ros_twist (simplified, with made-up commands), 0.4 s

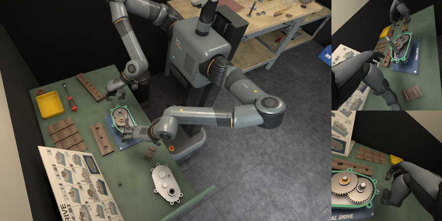R 506 -40 960, 8 10 -99, 90 -43 3, 13, tips 17 25 108, 26 67 109, 6 44 75, -13 40 67. L 494 237 971, 0 0 -100, -68 74 0, 96, tips 17 31 111, 31 -123 113, 6 -124 114, -20 -124 111. Base. Camera 689 599 1807, -37 -44 -82, -85 52 10

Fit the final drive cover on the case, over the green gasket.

right_twist: {linear: {x: 0.018, y: -0.021, z: 0.007}, angular: {x: -0.09, y: -0.02, z: 0.62}}
right_gripper: {position: 0.014}
right_thumb: {thumb_x: 0.000, thumb_y: 0.000, thumb_z: 0.000}
right_index: {index_x: 0.000, index_y: 0.000, index_z: 0.000}
right_middle: {middle_x: 0.000, middle_y: 0.000, middle_z: 0.000}
right_ring: {ring_x: 0.000, ring_y: 0.000, ring_z: 0.000}
left_twist: {linear: {x: -0.023, y: 0.142, z: -0.073}, angular: {x: -0.01, y: 0.00, z: 0.46}}
left_gripper: {position: 0.096}
left_thumb: {thumb_x: 0.000, thumb_y: 0.002, thumb_z: 0.000}
left_index: {index_x: 0.000, index_y: 0.001, index_z: 0.000}
left_middle: {middle_x: 0.000, middle_y: -0.004, middle_z: 0.000}
left_ring: {ring_x: 0.000, ring_y: 0.000, ring_z: -0.001}
cmd_vel: {linear: {x: 0.000, y: 0.000}, angular: {z: 0.000}}
